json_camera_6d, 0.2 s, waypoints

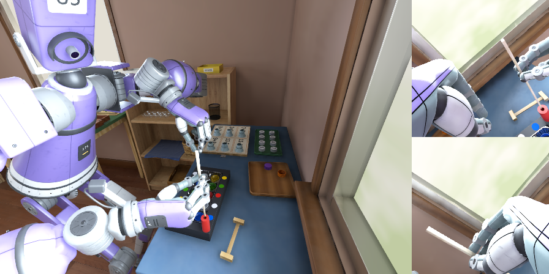R -16 100 418, 55 -43 72, 83 23 -50, 2, tips 15 38 124, 24 54 125, 7 55 125, -10 42 57. L -24 29 497, 16 89 42, -88 -6 47, 0, tips 15 -38 124, 16 -55 126, 6 -43 74, -10 -40 66. Base. Camera 492, -8 -88 -46
{"right": {"position": [-0.016, 0.100, 0.418], "rotation": [-0.046, -0.875, -0.482, 0.834, 0.232, -0.500], "gripper": 0.002, "thumb": [0.015, 0.038, 0.124], "index": [0.024, 0.054, 0.125], "middle": [0.007, 0.055, 0.125], "ring": [-0.010, 0.042, 0.057]}, "left": {"position": [-0.024, 0.029, 0.497], "rotation": [-0.443, 0.442, -0.780, -0.883, -0.064, 0.465], "gripper": 0.000, "thumb": [0.015, -0.038, 0.124], "index": [0.016, -0.055, 0.126], "middle": [0.006, -0.043, 0.074], "ring": [-0.010, -0.040, 0.066]}, "base": [0.000, 0.000, 0.000]}

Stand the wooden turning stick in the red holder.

{"right": {"position": [-0.017, 0.104, 0.419], "rotation": [-0.046, -0.875, -0.482, 0.834, 0.232, -0.501], "gripper": 0.000, "thumb": [0.016, 0.046, 0.122], "index": [0.023, 0.050, 0.125], "middle": [0.006, 0.052, 0.124], "ring": [-0.010, 0.041, 0.058]}, "left": {"position": [-0.024, 0.029, 0.497], "rotation": [-0.443, 0.442, -0.780, -0.883, -0.063, 0.465], "gripper": 0.000, "thumb": [0.015, -0.038, 0.124], "index": [0.016, -0.055, 0.126], "middle": [0.006, -0.043, 0.075], "ring": [-0.010, -0.040, 0.067]}, "base": [0.000, 0.000, 0.000]}
